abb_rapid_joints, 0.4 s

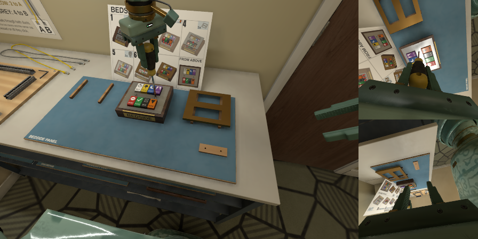R joints 49 69 -22 120 -93 101 104, 396 -237 221, 1 71 -71, -100 -1 -1, 44. L joints 128 29 -119 82 145 -96 131, 561 192 210, 3 2 -100, -84 54 -2, 33. Torso joints 295. Base. Head 12 52. Camera 155 15 473, 60 13 -79, 21 -98 0
T_ROB_R: MoveAbsJ [49.4,68.6,-22.0,119.6,-93.1,100.9,103.9], vmax, fine, tool0;
T_ROB_R: g_MoveTo 43.5;
T_ROB_L: MoveAbsJ [128.1,29.0,-119.1,81.8,144.7,-96.5,130.9], vmax, fine, tool0;
T_ROB_L: g_MoveTo 32.7;
Set_torso [294.7];
Set_base [0.0,0.0,0.0];
Set_head [11.9,52.0];

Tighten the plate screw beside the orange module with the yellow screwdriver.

T_ROB_R: MoveAbsJ [49.8,68.4,-22.1,119.5,-93.2,101.1,103.9], vmax, fine, tool0;
T_ROB_L: MoveAbsJ [119.5,32.2,-105.9,81.8,140.4,-105.4,85.1], vmax, fine, tool0;
T_ROB_L: g_MoveTo 20.0;
Set_base [0.0,-0.1,0.0];
